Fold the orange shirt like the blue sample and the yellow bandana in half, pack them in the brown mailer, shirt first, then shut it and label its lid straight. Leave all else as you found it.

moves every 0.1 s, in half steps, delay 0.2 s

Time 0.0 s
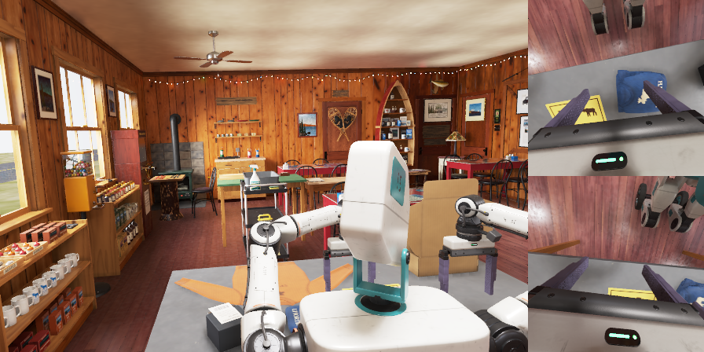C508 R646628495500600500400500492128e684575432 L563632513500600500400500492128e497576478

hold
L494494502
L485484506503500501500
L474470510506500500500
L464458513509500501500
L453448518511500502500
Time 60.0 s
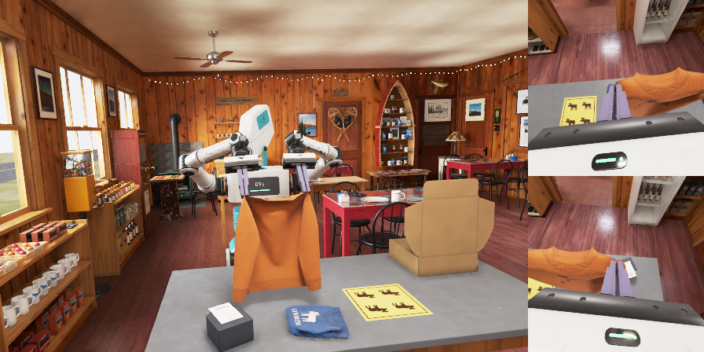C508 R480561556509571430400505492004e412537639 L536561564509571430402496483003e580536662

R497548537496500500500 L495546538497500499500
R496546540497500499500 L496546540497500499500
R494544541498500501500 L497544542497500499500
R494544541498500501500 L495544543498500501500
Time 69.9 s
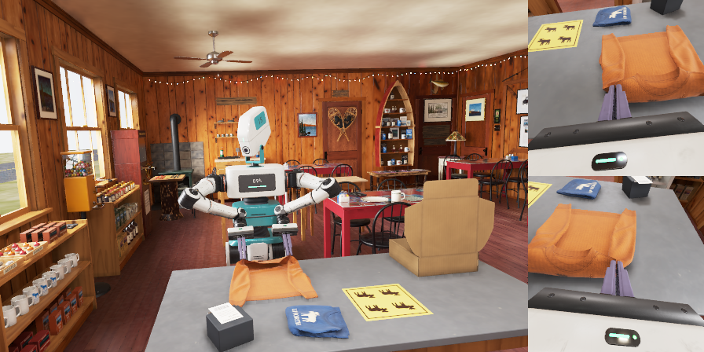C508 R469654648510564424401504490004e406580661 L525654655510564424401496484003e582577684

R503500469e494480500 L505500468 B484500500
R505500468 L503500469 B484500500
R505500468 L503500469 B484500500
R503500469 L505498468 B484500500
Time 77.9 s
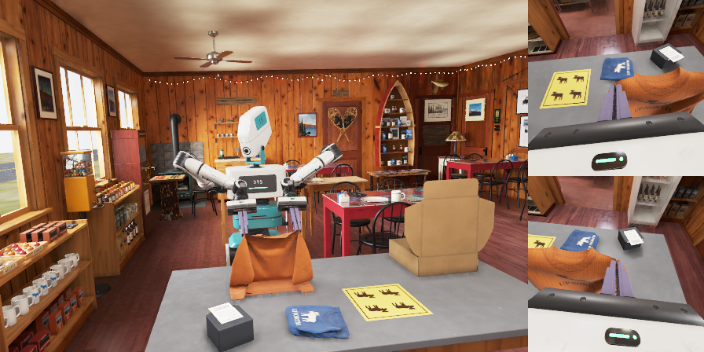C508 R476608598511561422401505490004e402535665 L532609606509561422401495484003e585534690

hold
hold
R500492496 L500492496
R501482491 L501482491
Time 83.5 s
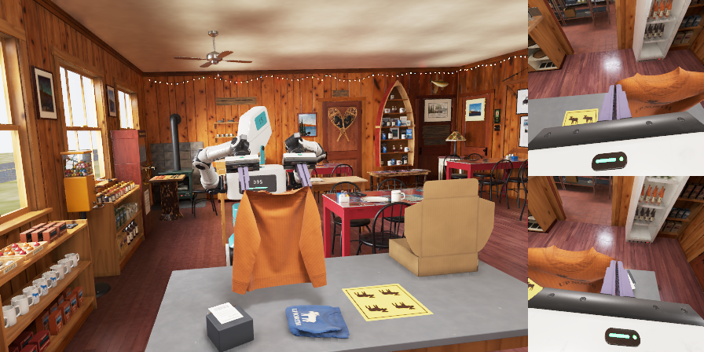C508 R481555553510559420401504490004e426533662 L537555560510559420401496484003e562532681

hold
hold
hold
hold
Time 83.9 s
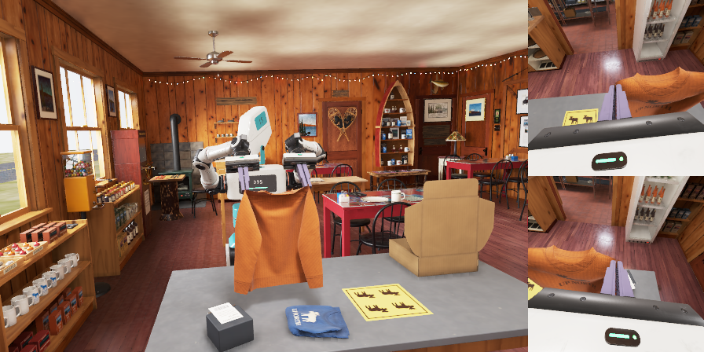C508 R481555553510559420401504490004e426533662 L537555560510559420401496484003e562532681

hold
hold
hold
R499508498 L499508498
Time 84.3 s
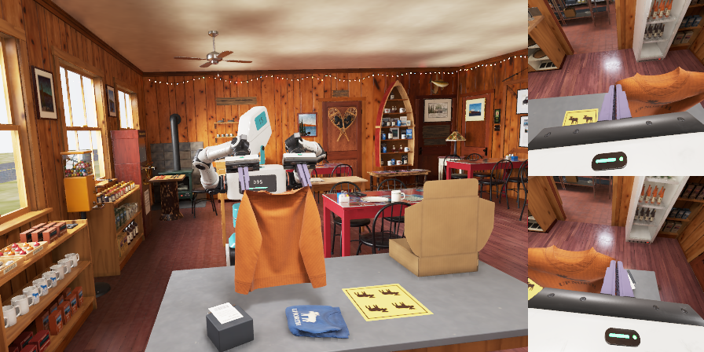C508 R481555553510559420401504490004e426533662 L537555560510559420401496484003e562532681

R500518496 L500518496
R500530494 L500530496
R500538496 L500538496501500502500
R501548502 L500546500
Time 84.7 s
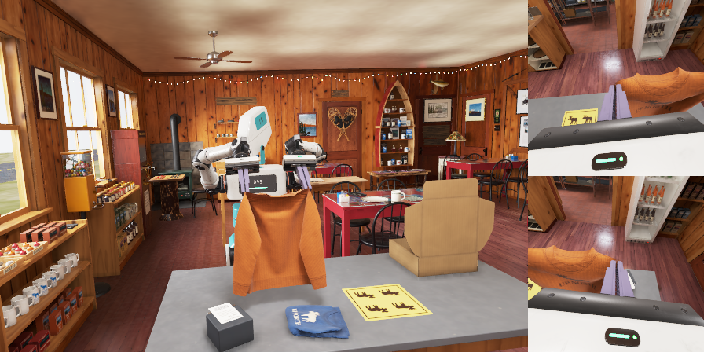C508 R481558553510559420401504490004e425534662 L537558560511559420401496484003e562533680

R500554506 L500554506
R499554513502500499500e481500501 L499554513
R497550520 L497552520
R495546527 L495548527e519492512
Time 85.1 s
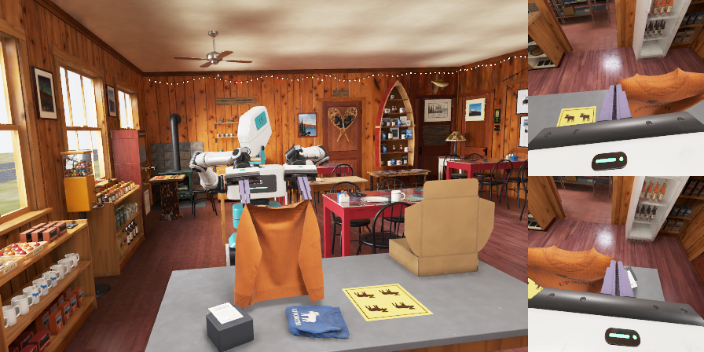C508 R481569553510559420401504490004e422536660 L537569560510559420401495484003e566535680

R495546532 L495546532
R494546534 L496544534
R495544536 L496542536
R495540538 L495540538
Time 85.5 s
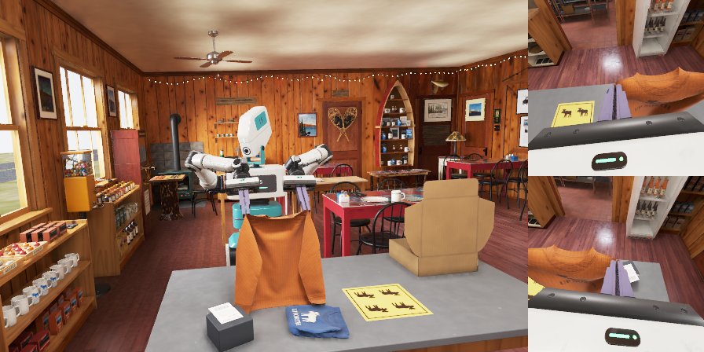C508 R480579559511559420401505490004e417535661 L536579566510559420401495484003e571534683

R496538540 L494540541
R494540541 L494540541
R494540541 L494540541
R495540538 L496540540
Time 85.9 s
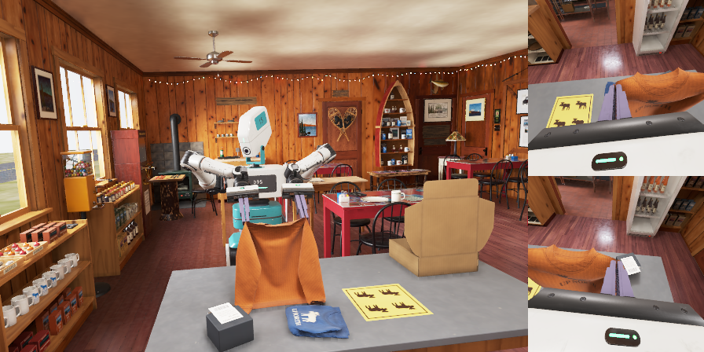C508 R479588568511559420401505490004e411535663 L535588575510559420401495484003e576533685

R496540540 L495540538502500499500e508498505
R494542541 L495540538
R493540539e493500503 L493538539
R495540538 L494540541
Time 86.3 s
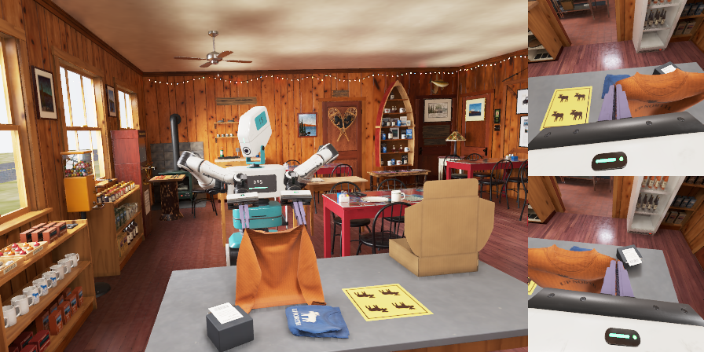C508 R478597577511559420401505490004e407535663 L534597584510559420401496484003e579534687

R496538540 L496540540e516518498
R494540541503500501500 L496540540e521530494
R496540540 L493542539
R495540538 L493540539
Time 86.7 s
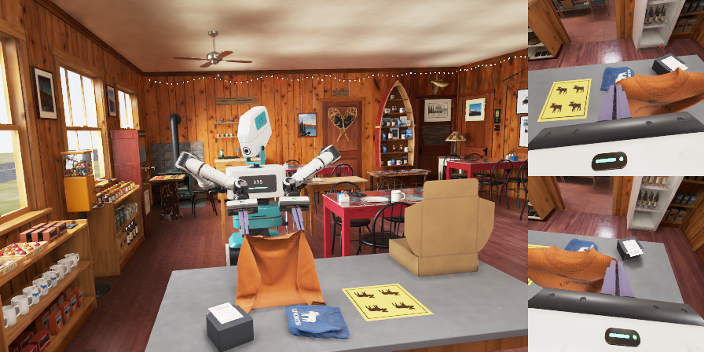C508 R477606586511559420401505490004e405536663 L533606593510559420401496484003e582536687

R493540539 L495540538
R493540539 L496540540
R495540538e503512492 L496540540
R496542540e510512492 L493540539503500501500
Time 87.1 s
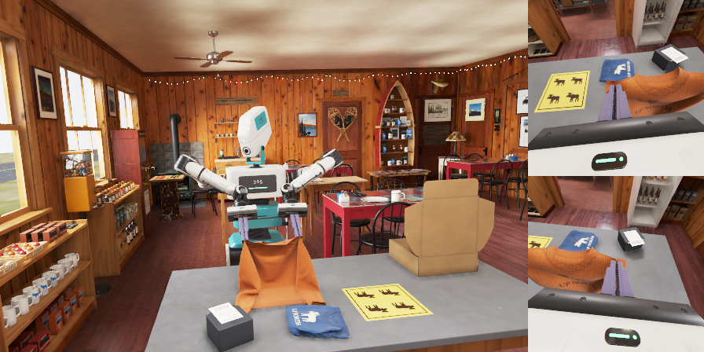C508 R476615594510560420401504490004e404539662 L532615601510559420401496484003e585541686

R496540540 L493540539
R493540539 L496540540e492514490
R493540539 L496540540
R496540540 L493538539
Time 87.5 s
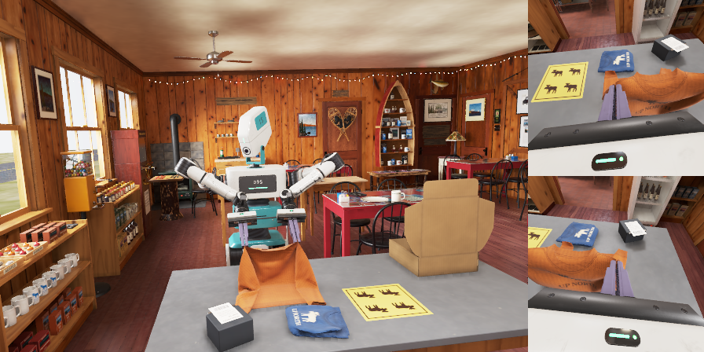C508 R475624603510560420401504490004e405542660 L531624610510560421401495484003e585545684

R496540540 L493540539
R496540540e515522488 L493540539
R495540538e517524487 L496540540
R493540539e517526487 L496540540
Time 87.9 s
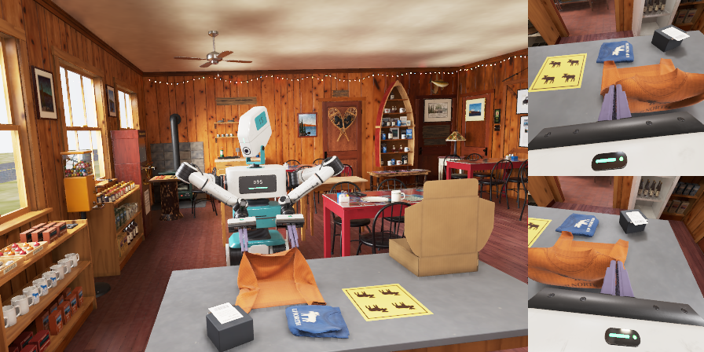C508 R474633612510560420401504490004e406548657 L529633619510560421401495484003e584549682

R494540541 L493540539
R494540541503500501500 L493540539e480530482
R495538538 L496540540
R496538540 L495540543502500499500
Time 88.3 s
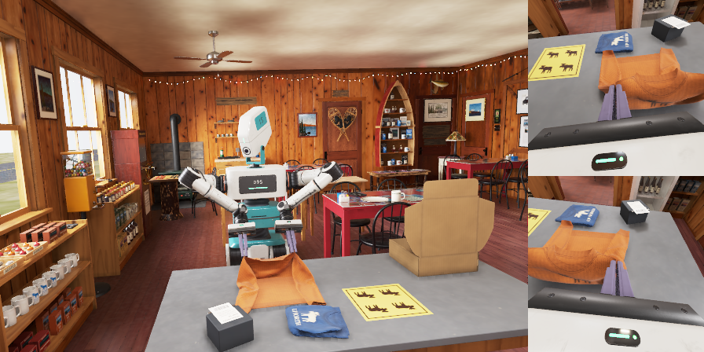C508 R473642621510560421401504490004e410554655 L528642628510560421401495484003e582556678

R495538543 L495538543
R492534546e524534491 L496534544
R492530546502500499500 L494530547
R493524543 L496524544503500501500e481526490
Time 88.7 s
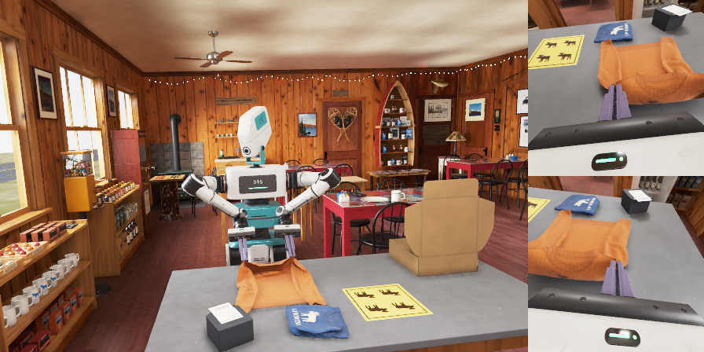C508 R471650630510561421401504490004e414562652 L527650637510561421401496484003e579564675

R493520539 L495520538
R494514530503500501500 L498514529
R494510519 L500510522502500499500
R497504510 L500504511
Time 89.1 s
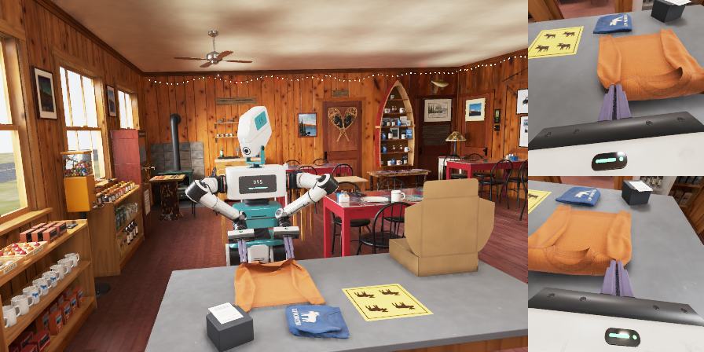C508 R470655639511561422401504490004e418569651 L526655646510561422401495484003e575570673

hold
hold
R500500500
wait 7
R499498509504500500540 L499498509504500500540
R497496520509500501540 L497496520509500501540
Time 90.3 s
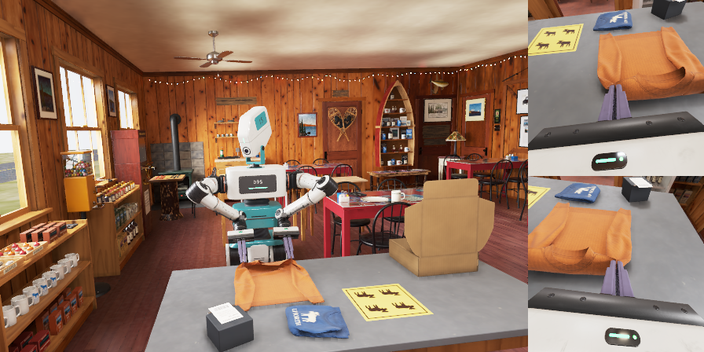C508 R469656641510562422401504490004e419571651 L526656648510562422401496484003e575572672

R495492532515500501540e493482505 L496492534516500503540
R494486541520500503540 L496486540522500502540
R496478536520500503533 L498482533520500501539
R496484519511500502500 L497488516
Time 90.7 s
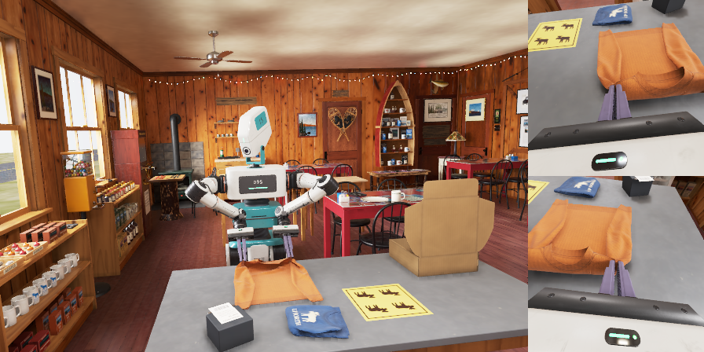C508 R469655645510567427401504491018e417568651 L526655653509567426401496484011e576570673

hold
hold
hold
hold
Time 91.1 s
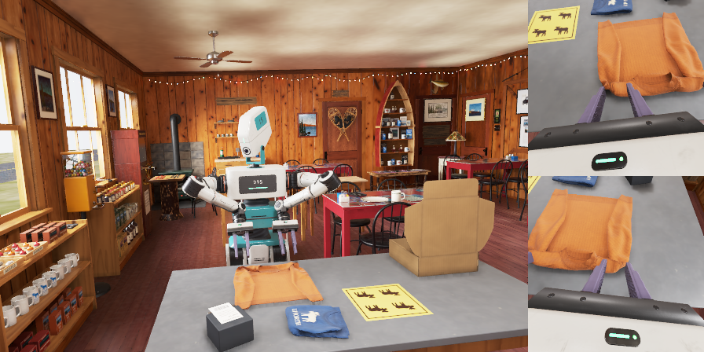C508 R468652650509574433400503491050e414564652 L525652657509573433401497483050e579567674

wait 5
R505498496504500500540 L504496494502500499500
R509496490507500502540 L510488488504500500500e516470513
R514492482510498505540 L517480483504500500500e529458521
R519490476515496505540 L524476480506502500500
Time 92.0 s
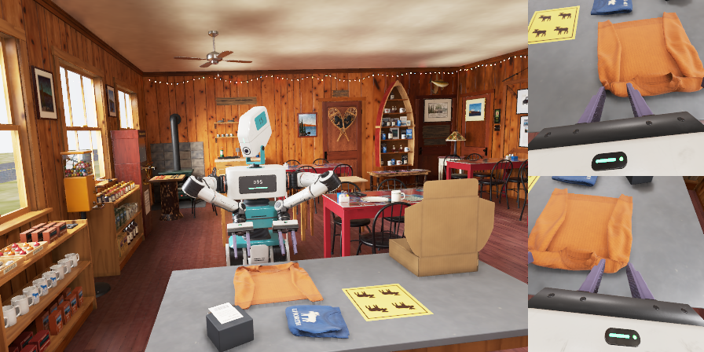C508 R468652650509575434400503491051e414563652 L525652656509574433401497483050e579566675

R521486471519496504539 L529470476506502500500
R525486469521496505500 L531464473506502500500
R532490471521496505500 L532462471508502499500
R537494473523498504500e510480503 L534462470508502499500e551472555
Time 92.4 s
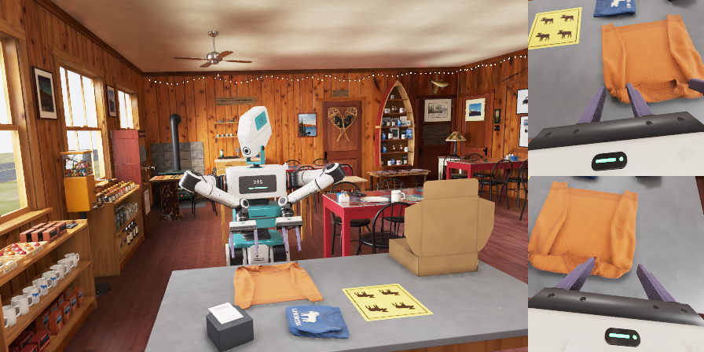C508 R472650645507581442401501489111e410557654 L531647652509576436401498484050e588557681

R538500477522500502500e519488499 L532462471508502499500e550490554
R542504480520500503500 L534464470508502499500
R542508480520498503500 L531464469509502501500
R542508482520500501500 L530464467509502501500
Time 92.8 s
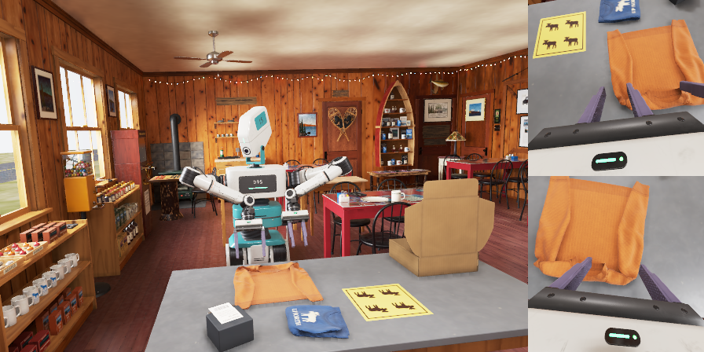C508 R480648639505590457401500488112e411552655 L538638645508580441401499486050e599551693

R542508482520500501500 L530464467509500501500
R542506482520500503500 L530466467511500500500
R542506482522500502500 L530466467511500500500
R542508482520500501500 L528464468509500501500
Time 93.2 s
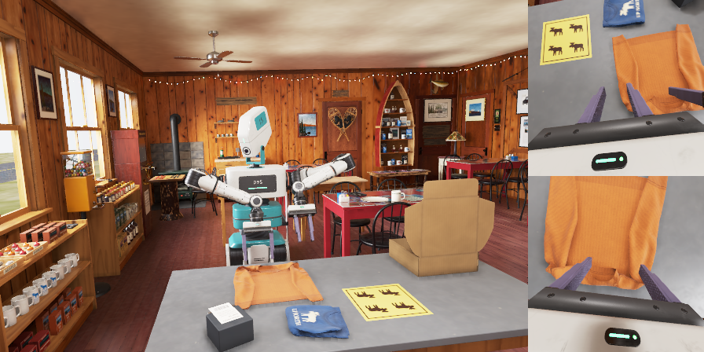C508 R489650634503596472401500488112e418555653 L544630638507584446401500487050e605547702

R534520483518500502500 L531464469509500501500e503486514
R525532486518500502500 L531464469509500501500
R514542491515500501500 L530464467511500500500
R504546494511500500500 L528466468511500500500
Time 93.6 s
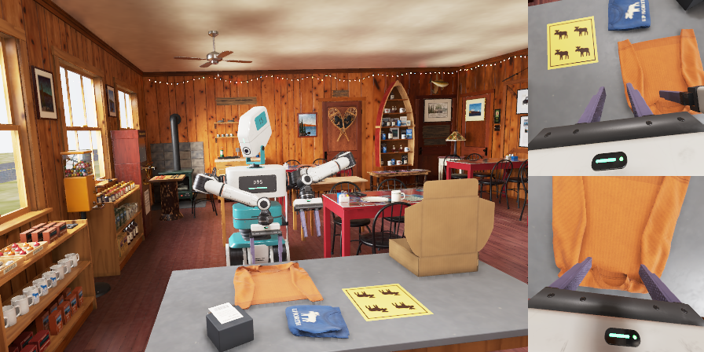C508 R498652630501599488401500488112e427562651 L551622631506588453401500487050e606545706

R500544496506500500500 L525468471509500501500
R501538497506500500500 L523472476507500502500
R501528497504500500500 L518480480504500500500
R499520498503500501500 L512488487
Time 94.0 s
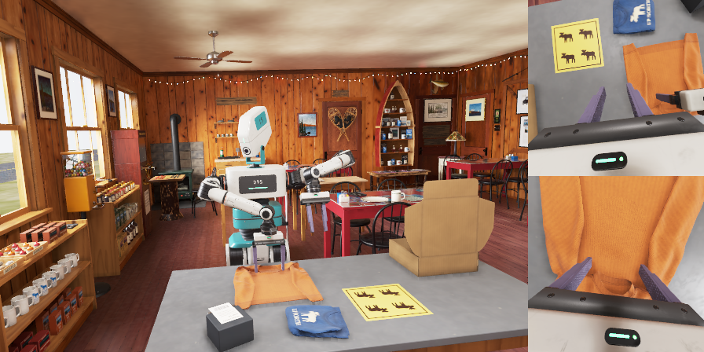C508 R500662629500600498401500488112e432570651 L557615624505592461401500487050e605543705

R500510500 L506494493502500499500
hold
hold
hold
